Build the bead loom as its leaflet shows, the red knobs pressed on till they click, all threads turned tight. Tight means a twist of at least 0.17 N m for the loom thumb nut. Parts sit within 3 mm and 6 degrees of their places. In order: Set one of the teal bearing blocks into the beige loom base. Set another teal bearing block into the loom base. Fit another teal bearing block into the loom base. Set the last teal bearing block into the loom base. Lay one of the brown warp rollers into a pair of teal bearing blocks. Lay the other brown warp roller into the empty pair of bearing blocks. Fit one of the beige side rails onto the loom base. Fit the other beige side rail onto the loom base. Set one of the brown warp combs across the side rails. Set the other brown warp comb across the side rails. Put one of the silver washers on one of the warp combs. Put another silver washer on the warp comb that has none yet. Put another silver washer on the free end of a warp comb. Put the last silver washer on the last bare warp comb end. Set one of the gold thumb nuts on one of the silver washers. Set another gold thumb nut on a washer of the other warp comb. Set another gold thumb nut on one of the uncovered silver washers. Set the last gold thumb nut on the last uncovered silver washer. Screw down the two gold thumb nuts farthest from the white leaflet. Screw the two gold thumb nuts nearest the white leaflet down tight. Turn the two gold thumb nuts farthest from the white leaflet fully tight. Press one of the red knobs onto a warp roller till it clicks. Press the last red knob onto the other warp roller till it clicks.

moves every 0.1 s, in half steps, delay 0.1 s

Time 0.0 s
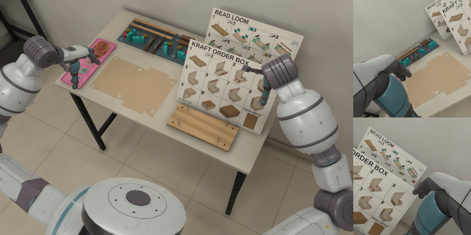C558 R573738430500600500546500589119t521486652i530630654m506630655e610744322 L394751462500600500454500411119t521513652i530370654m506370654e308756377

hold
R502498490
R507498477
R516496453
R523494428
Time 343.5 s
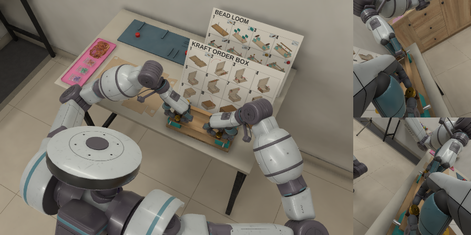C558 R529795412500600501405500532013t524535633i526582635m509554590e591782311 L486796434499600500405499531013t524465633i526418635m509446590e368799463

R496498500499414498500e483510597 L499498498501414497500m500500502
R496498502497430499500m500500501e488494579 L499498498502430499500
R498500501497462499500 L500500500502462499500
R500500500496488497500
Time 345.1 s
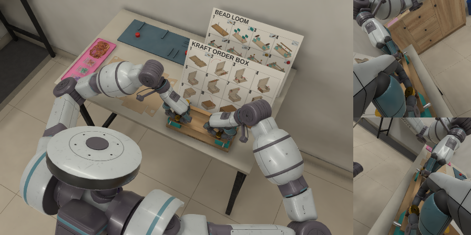C558 R529795412502600499416502554007t523539632i526578634m509553585e593777304 L486797433500600502415499553007t525461632i526421634m509447586e366790466

R499498498503580501500t501503499i501497499m500500499 L504498498498582501500t500497499i501504499m500500499e576490507
R499500498503564501500t500500499i500501500m500500502 L504498498499564503500t501500500i500500499m500500502
R498500501503520501500t500499500 L500498500501520502500t500500499i500499499
R498500501502464499500m500500502e501502506 L499498503501464502500t500501499i500499499m500500502
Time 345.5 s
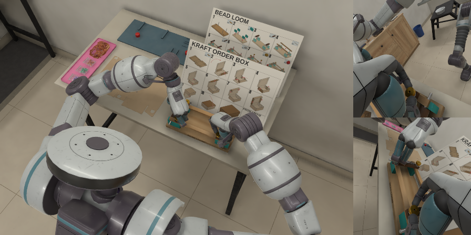C558 R529795412501600499454502589008t523538633i527578634m509553583e593772294 L487797433501600500454500589007t525462633i526421635m509447583e380790467

R499500503502424499500t501499500i500501500 L497500504501422502500i500499500
R499498503500406500500 L495500503500406500500
R499500503501400502500e494544582 L496502502499402498500
R497500504498398501500 L496502502499400498500e436502491
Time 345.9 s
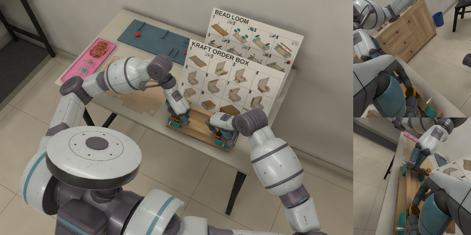C558 R529795412502600500426501567010t524536633i526580634m509553585e593775299 L486796433499600501425498567010t525463632i526419635m509447586e370789467

R496500502498398501500t500501501i499501501m500501508 L497502499499398498500t499499501i499499500m500499507e475538482
R496498502497396499500t500501500i499499500m500501507 L497500499501396497500i500502500e502546483
R496500500497400499500t500505499i500496499m500501502 L499502498501400497500t500495499i501505499m500499501
R496500502497450499500t501507497i501493497m500500496 L500498500501450497500t501492497i501508497m500500496
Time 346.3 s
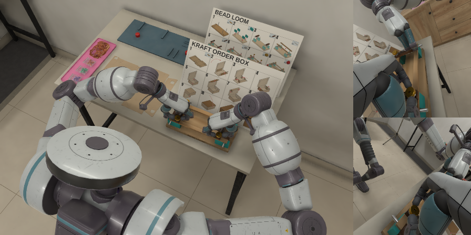C558 R529795412500600502400500502011t524537633i526581635m509554591e590782319 L486797434499600500400499502010t524463633i526419635m509446591e363794464

R499500503497518499500t501508497i501493497 L502498499502518499500
R504500498499570498500i501494498m500500496 L501498497503570501500t502492497m500500496e482482505
R504498495499594498500t500505498i500496499m500500496 L502498499500594500500m500500496
R503498496500604500500t500504499i500498500m500500496 L503498501499604498500i501506498m500500496
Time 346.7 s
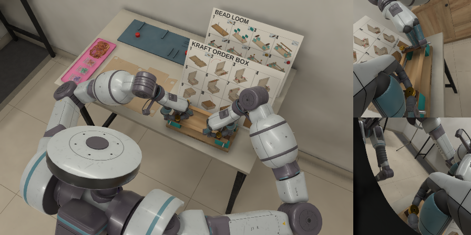C558 R529795413500600501400500501008t524538632i526578634m509554587e590783321 L486797434499600501400499501007t524461632i526422634m509446587e363793464

R504500498500608500500i501496499m500500496e513462387 L504498500497608499500t500494498m500500496
R503500496503604501500t501505498m500500496 L504498498500604500500i501506498m500500496
R501500497504596500500t501506498i501495498m500500497 L504498498500596500500t500495498i501505498e573480513
R499500498503580501500t501503499i500497499m500500499 L503498496501580502500t500498499i500503499m500499500
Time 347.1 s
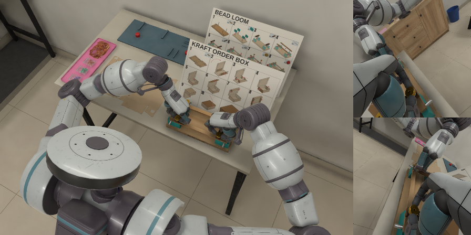C558 R529795412501600499421502561008t524538633i526579635m509554582e593776300 L486796433500600501421500561007t525461633i526421635m509446582e371793465

R499500498503564501500t500499500i499500500m500500502 L503498496501564502500t501500500i500500499m500500502
R500500500502520499500i500501500 L502498499501520502500i500499500
R497500499502464499500i500501500m500500502 L499500503499462503500t500500499
R498500501500422500500t500499500i500501500 L496500505501420502500t500500499i500499500e425494499
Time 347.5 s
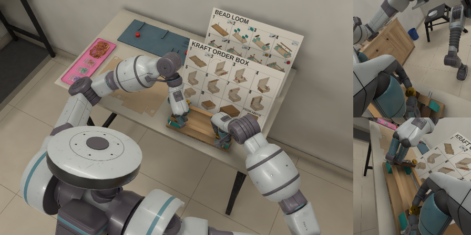C558 R529795412501600500462501592010t523536633i526579635m509554582e593773293 L487796433501600500462500592009t525462633i526421635m509446582e381791467

R499500503500406500500i500501500 L495500503500406500500t500500499i500499500
R499498503500400500500 L495500503500400500500
R497500504500398500500 L496502500499398498500e436502491
R497500504498396501500t501501500m500500510 L497502499501396497500t500500501m500500511e473538483
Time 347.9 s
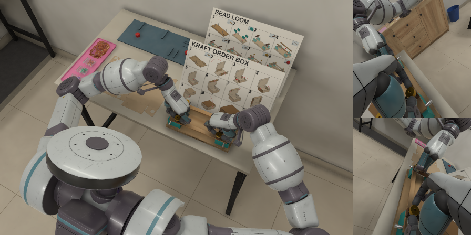C558 R529795412501600501416501554012t523536633i526581635m509554583e592778303 L486796434499600501415499553010t525463632i526419635m509446582e366789466

R496500502498394501500i500499500 L497502499501396497500t499498500i500502500m500500510e502546483
R496498502497398499500i500500501 L500502500501400497500t500495499i501505499m500499504
R496498502497450499500 L500500500501450497500t500492497i501507497m500500496
R498498501497518499500t500504499i500497499m500500499 L502498499502518499500
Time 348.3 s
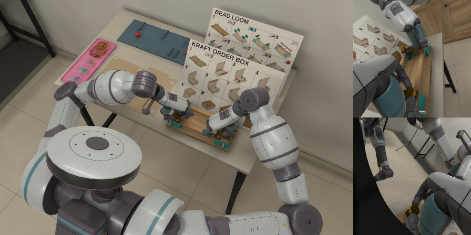C558 R529795412500600502401500485011t524536633i526580635m509554592e589784325 L486796434499600500401499485009t524462633i526421635m509446591e364795464

R503500496497572499500t501507498i501493497m500499496 L502498499502570499500t502492497i501506498m500500496e483484502
R504500495499594498500t501508497i501493497 L504498498502594499500m500500496
R504498495500602500500m500500496 L503498501500602500500m500500496
R503500496502606499500t501507498i501494498m500500496 L504498500498606501500t500493498m500500496
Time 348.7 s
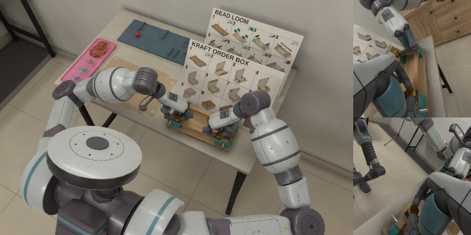C558 R529795413501600500402501519007t524538633i526578634m509553589e591782316 L486796434500600501402499518007t525461632i526421635m509446585e363793464

R503498496503604501500m500500496 L504498498498604501500t500494498i501506498m500500496
R501498497503598501500m500500496 L504498498500596500500t500496498i501505498m500499497e569480511
R499500498503582501500t501503499i501497499m500500499 L504498498500582500500t500498499i500502499m500499500
R499498498504564500500t500500499i500500499m500500503 L503498496500564500500t501500500i500500499m500500502
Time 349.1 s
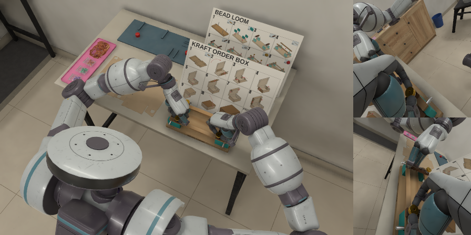C558 R530795412501600499432502574007t523539633i526578635m509554585e593776298 L487796433500600501432500574007t524461633i526421635m509446580e375792466

R497500499504540500500i500501500m500500503 L501500497501540502500i500499500
R497500499502518499500t501500500 L500500500501518502500t500500499
Rt501500500i500501500 L500500500t499500499i500499500
Lt499501500i500499500
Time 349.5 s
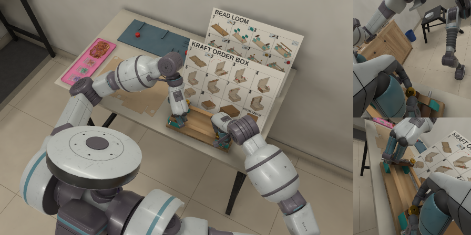C558 R529795412501600500466500594010t523537633i526579635m509554587e593774293 L487796433501600500466500594009t526463633i526420635m509445582e383791466

R498500501500500500500 Li500499500
hold
Lt500500499
R500500500500502500500t501501499
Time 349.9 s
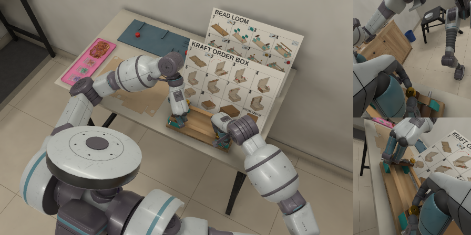C558 R529795412501600500467500594010t523536633i526580635m509554587e593774293 L487796433501600500466500594011t525464633i526419635m509445582e383791466

R500500500500494500500 L500502500500494500500
R500500500500462500500 L499502503501464502500e462496502
R499500503500428500500 L497500504501430502500
R499500503500410500500 L496500505500408500500t500499500
R499500503500404500500 L495500503499402498500t500500501m500501502
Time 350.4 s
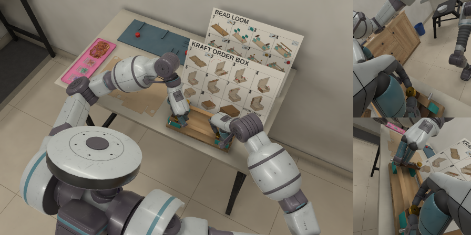C558 R529795412501600500445500583010t524537632i526580635m509554587e593775295 L487796433499600501445498583011t525464632i526419635m509445582e377790467

R499500503498400501500 L495500503499400498500
R497500504498396501500 L496500500501398497500m500500504e453518489
R496500502497396499500t500499501i500501501m500501506 L497502499501396497500t500498500i500503500m500499510e486546482
R496500502497396499500t500502500i500498500m500501505 L499502498501396497500t500498499i500502499m500499508
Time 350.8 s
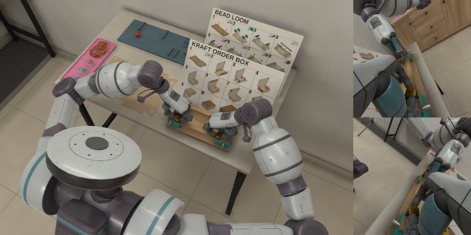C558 R529795412500600502404500529010t524537632i526580635m509554587e591782311 L486796434498600501404498528011t525464633i526419635m509446584e363791465

R496500502497422499500t500506498i500495498m500501500 L500498500501422497500t500495498i501505498m500500501
R499500503497484499500t501508497i501492497m500500496 L500498500501486497500t501492497i501506497m500500496
R502500499497546499500 L501498497502546499500e483486502
R505498497499582498500t500507498m500500496 L503496496502582499500i500505498m500500496e470442516
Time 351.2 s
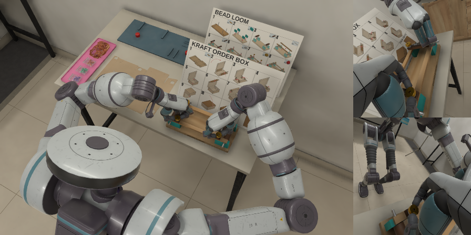C558 R528796413500600501402500482008t525538632i526578634m509555589e588786327 L486797434500600499402500482008t524463633i527422634m509446589e364795464

R505498497499596498500m500500496 L502496499502596499500m500500496e485436519
R503498496500602500500t501507498i501494498m500500496 L503496501500600500500t501492497i501506498m500500496
R503500496503602501500t502506498i501495498m500500496 L504498500497602499500m500500496
R503500496503598501500t502505498i501496499m500500496 L504498500498598501500t500494498i501506498m500500496
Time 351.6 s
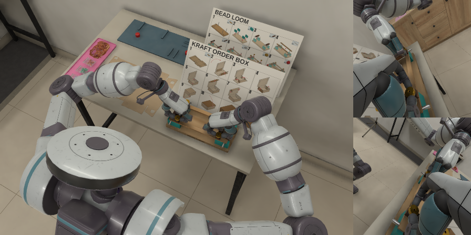C558 R529795412501600499410502543008t523539633i526578634m509555584e591781309 L486797433500600502410499543007t525461633i526422634m509446584e363786466

R501500497503592501500t501504499i500497499 L504498498498592501500t500495498i501504499
R499500498503576501500t500501500i500499500m500500501 L504498498501576502500t500498499i500502499m500500501e574494506
R499500498503554501500t499500500i500500499m500500503 L502498499501554502500t500501500i500500499m500500503
R500500500502502499500i500501500 L500498500499502503500
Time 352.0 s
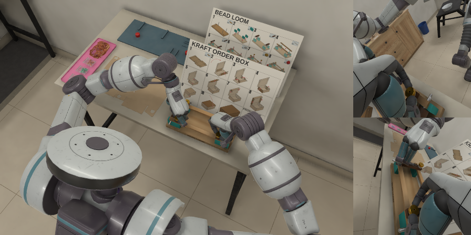C558 R529795412501600499453501588008t523538633i526578635m509555580e592776295 L487797433501600501453500588008t525461633i526421635m509446581e377788468

R498500501502450499500t501500500e499504516 L499500503499450503500t500501500i500499500
R499500503500416500500t501499500i500501500 L496500505501416502500i500499500
R499498503500404500500 L495500503500404500500
R499500503500400500500t500499499 L494502501499400498500
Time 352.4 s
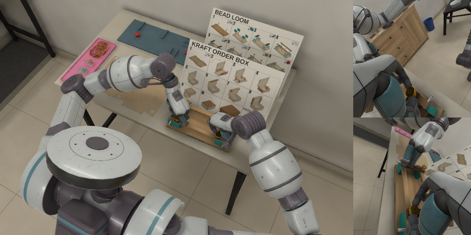C558 R529795412501600500435501576011t523537633i526580635m509555583e592777297 L487796433500600501434499575010t525463633i526420634m509446583e372787467

R497500504500400500500 L496502500499400498500
R497500504498400501500t501500500i500501500m499500510e486528611 L497502499499402498500t499500500i499499501m500500509e477530487
R496500502497398499500t501503500i500498500m500500509 L497502499500400500500t499497499i500502500m500500508e516560483
R496500502497406499500t501507498i501494498m500500502 L500502500502408499500t500493498i501505499m500500502
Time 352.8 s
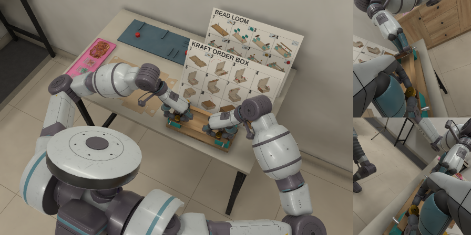C558 R529795412500600502401500516011t524536632i526581635m509554586e590784315 L486796434499600500401499516010t525463633i526419634m509446586e361787466

R498498501497464499500t501508497i501492497m500500496 L500498500502464499500t501491497i501507497m500500496
R500500500497530499500 L502498499502530499500
R504498498499578498500t500507498m500500496 L501498497502576499500t502491497i501505498m500500496
R505500497499596498500m500500496e520474397 L504498498502596499500t501492497m500500496
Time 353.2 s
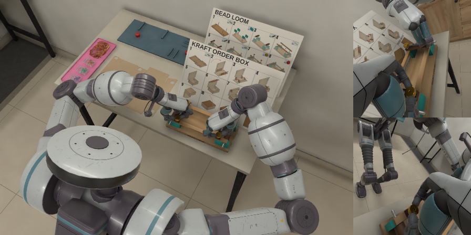C558 R528795413500600501401500489008t524538632i526578634m509554587e589785324 L486797434499600500401499489007t524461633i526422634m509446587e363793464

R504498498500604500500t501508498m500500496 L504498498500604500500i501506498m500500496
R503500496501606502500i501495499m500500496 L504498500498606501500t501494497m500500496
R503500496503602501500t502507498m500500496 L504498498498602501500t501495498i501505498m500500497e568492509
R501500497503594501500t501505498i500496499 L504498498500594500500t501496498i501504498m500499498
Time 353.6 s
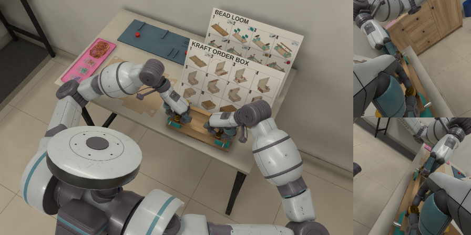C558 R529795412501600499417502556007t524539633i526578634m509554582e592780304 L486797434500600501417499556007t524460633i526421635m509446582e368793465

R499500498503578501500t500502499i500498499m500500501 L503498496500578500500t500498499i500502499m500500501e567484507
R498500501503558501500t500499500i500500499m500500503 L501498497501558502500t499500500i500501500
R498500501502508499500 L500498500501508502500i500499500
R498500501502454499500t501500500i500501500m500500501 L499500503501452502500t500500499m500500501
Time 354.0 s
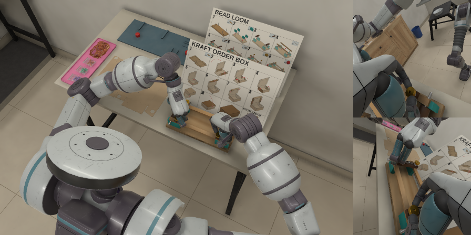C558 R529795412500600499460501592009t523537633i526578634m509554581e593774294 L487796433501600500460500592008t524462633i526421635m509446581e381791466

R498500501500418500500t501500500i500501500 L496502505501416502500t500500499i500498500
R499500503500404500500i500501500 L495500503500404500500
R499500503500400500500 L495500503499400498500
R497500504500398500500 L496500502499398498500e441506491
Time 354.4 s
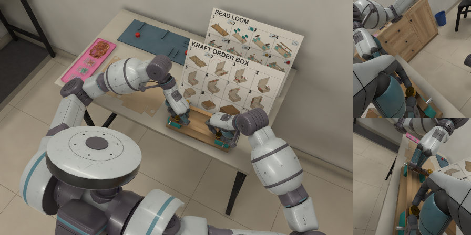C558 R529795412501600500424501565011t524536633i526580634m509554582e592778300 L486796433499600501424499564010t524463633i526419635m509446582e370791466

R496498502498396501500 L496502500502396499500t501501500i500501500e480540483
R496498502497394499500 L497502499502396499500e508542485
R496500502497402499500 L500502500501402497500
R496500502497436499500 L500498500501436497500t500499500
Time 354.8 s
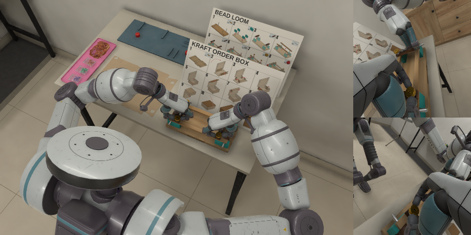C558 R529795412500600502400500498011t524536633i526580634m509554582e589785321 L486797433499600500400499498010t524463633i526419635m509446582e365796463

R498500501497472499500 L501498497502472499500
Lt500498500
Rt499500499
Rt500500499i500500501m500500510 Lt501500500i500501500m500500511
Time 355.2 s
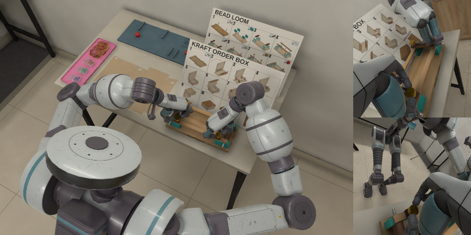C558 R528795412499600501405500470011t524536633i526580634m509554582e587786331 L486796433500600500405500470011t524464633i526419635m509446582e367797463

R500500500499502498500t501501500 L500500500500502500500t500499499
R499500498500508500500t501505499i500497499m500500505e509484484 L502502499500508500500t500496498i500503499m500499505
R502500499500530500500t501508498i501494498m500500497e520468456 L502502499500530500500t501493498i501505498m500500497
R504500498500556500500t501508497i501494497e518480436 L502500499500556500500t501492497i501506497e478492501
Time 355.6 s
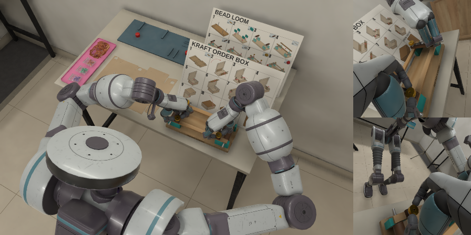C558 R528795412500600500404500471010t524537633i526580635m509554591e588785330 L486796433500600500404500471011t524464633i526420635m509446592e367797463

R504500498500578500500t501508497m500500496 L502498499500578500500i501505498m500500496e465450514
R503500496502592499500i501494498m500500496 L503498501500592500500t501492497i501506498m500500496e473432521
R504498495502600499500m500500496 L503496501499598498500t501493498m500500496
R503498496503602501500m500500496 L504496500497602499500t501493498m500500496
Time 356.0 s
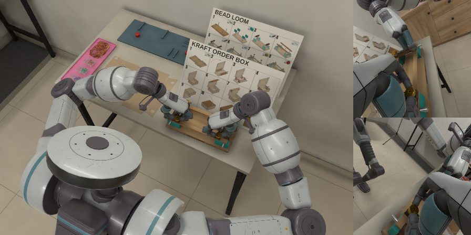C558 R529796412501600499402501521007t523539632i526579634m509554586e591781315 L486797433499600501402499521008t524462632i526422634m509446586e362789466

R501500497504600503500 L504498500497600499500m500500496
R500500496503594501500t502506498i501495498m500500497 L505498497500594500500t500495498i501505498m500500497e576498507
R498500496503580501500t501503499i500498499m500500499 L503498496500580500500t500497499i501503499m500500499
R497500499503564501500t500501500i500501500m500500502 L504496498501564502500t499500500i499500500m500500502
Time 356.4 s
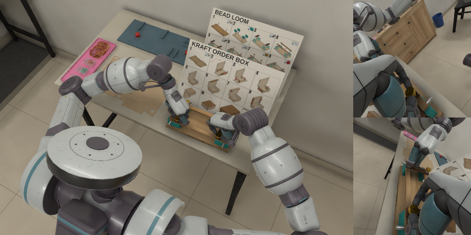C558 R530796412501600499438502579007t523539633i526579634m509554581e593775297 L487797433501600501438500579008t525462633i526422634m509446581e373789467

R497500499503520501500t500500499 L502498499499520503500i500499500
R498500501502464499500t500500499i500501500 L499498503499464503500t500500499m500500502
R496500502502424499500t501499500i500501500 L495502503499422503500t501501500i500499500
R496500502500406500500 L495500503500406500500t501501500i500499500e415490497
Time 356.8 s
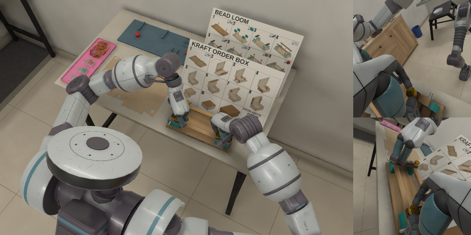C558 R530795412501600500451501587009t523538632i526580634m509554583e593774294 L487797433500600500451500587010t524464633i526421635m509446583e377789467

R499500503500402500500 L496500502500402500500
R497500504498400501500i500499500 L496500502501400497500
R497500504498400501500i500501501m500500510 L496502502501400497500t500499500m500500509e464520487
R495500503498398501500t501502500i500499500m500500509 L497500499501400497500t500498500i500501500e508562480
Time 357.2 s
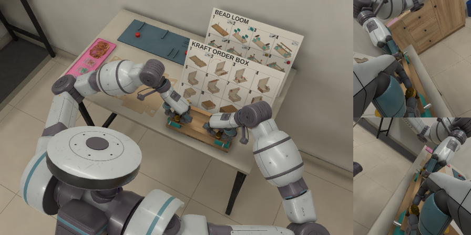C558 R529795412501600501407500538011t523537633i526581634m509554583e592780308 L486797433499600500407499537011t525464633i526420635m509446584e362786467

R495500503497400499500t501506498i500496498m500501503 L499500498499400498500t500495499i500504499m500499504e535558484
R498500501497446499500t501508497i501493497m500500496 L500500500502444499500t501492497i501507497m500500496
R500498500497512499500i501494498 L500498500502512499500t501492497
R503498496498566496500m500500496 L502498499502566499500t501491497i501505498m500500496
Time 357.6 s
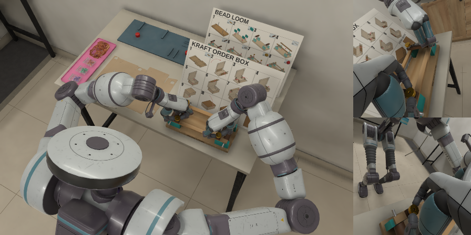C558 R528796413499600501402499478008t524539632i526579634m509554589e588785327 L486797434500600499402500478008t524463633i526423634m509446589e365795464

R504498498499592498500t501507498m500500496 L502498499502592499500m500500496
R504500498500604500500i501494498m500500496 L503498501500602500500i501506498m500500496
R503500496501608502500m500500496 L504498500500606500500t501494497i501506498m500500496
R503498496503604501500 L506498499500604500500t501495498i501505498m500500496e564492509
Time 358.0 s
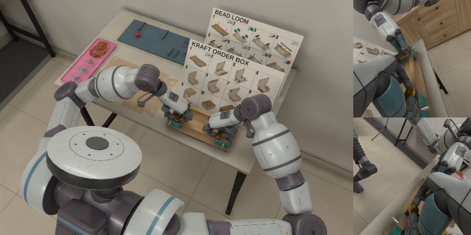C558 R529796412501600499406501534007t524539633i526579634m509554584e591781311 L486797433500600501406499534007t524461633i526422634m509446584e365795464

R501498497502598499500m500501497 L504498498500598500500t500496499i500504499m500499497e570480513
R499500498503584501500t500503499i500497499m500500499 L504496498498584501500t500498499i500502499m500500499
R497500499503566501500t500500499i500500499m500500502 L504498498499566503500t500499500i500501500m500500502
R498500501503526501500t500500499i500501500 L502498499501524502500t500500499i500500499
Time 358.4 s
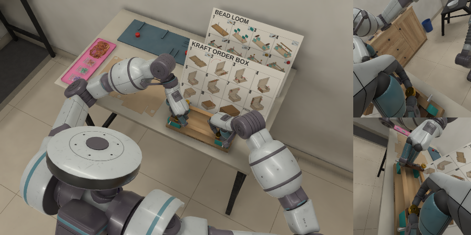C558 R529795412501600499448502586008t523539633i526578634m509555580e593775295 L487797433501600500449500586008t525462633i526422635m509445580e378793466

R498500501502470499500t501500500i500501500 L498500501501468502500t499500499i500499499
R498500501502426499500t501500500i500501500 L495500503501426502500t499500499
R497500504500406500500i500501500 L494500506499406503500t500501500i500498500
R499500503500402500500 L495500503500400500500
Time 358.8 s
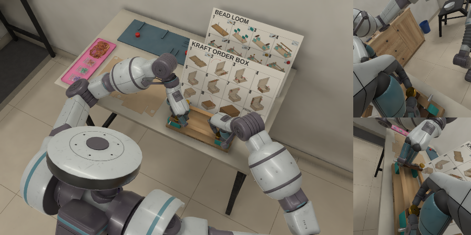C558 R529795412501600500439501580010t524537633i526580634m509554583e592776296 L487797433500600501439500580010t524463633i526420634m509446582e376793466

R499500503498398501500 L496502502500398500500
R496500502498396501500i500500501m500500510 L497502499501398497500t500499500i500500501m500500511e471532484
R495500503498396501500t500502499i500499500 L497502499501396497500i500499501e501546481
R495500503497398499500t500505499i500496499m500500504 L499502498501396497500t500496498i500503499m500500506
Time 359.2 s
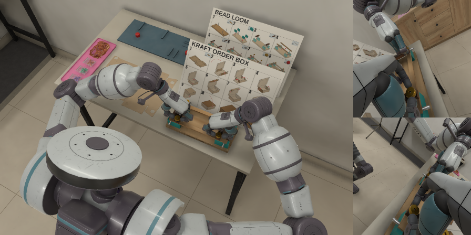C558 R529795412500600502402500522010t524537633i526581635m509554586e591783314 L486796434499600501402499522011t524464633i526419635m509446585e364794464

R496498502497444499500t501508497i501493497m500500496 L500498500501444497500t501493498i501506498m500500497
R501498502497512499500 L502498499502512499500t501491497i501507497
R504498498499566498500t501508497m500500496 L502498499502566499500m500500496e473464510
R505498497499588498500i501495499m500500496 L504498498502590499500i501505498m500500496e467432520
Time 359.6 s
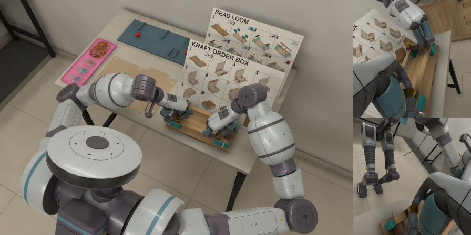C558 R528796413499600501401500486007t524539632i526579634m509554588e588786326 L486797433500600500401500485008t524462633i526422634m509446589e366798463

R503498496500598500500m500500496 L503496501500596500500m500500496
R503500496500602500500i501494498m500500496 L505496502498600501500t501492497m500500496e536480513
R503500496502600499500m500500496 L506498499497602499500i501506498m500500496
R501500497502596499500t501506498i500495499 L506498499497598499500t500493498i500505499m500500496
